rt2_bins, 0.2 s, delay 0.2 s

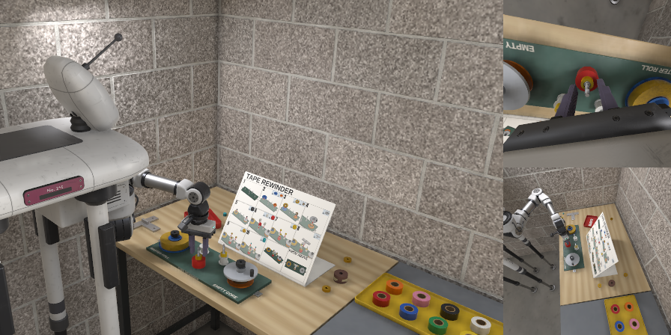R 569 -4 76, 1 0 -100, -40 92 0, 37. Base. Camera -455 -1160 996, 69 62 -36, 68 -73 3

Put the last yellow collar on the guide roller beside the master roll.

0 135 146 144 128 128 132 148 128 128 128
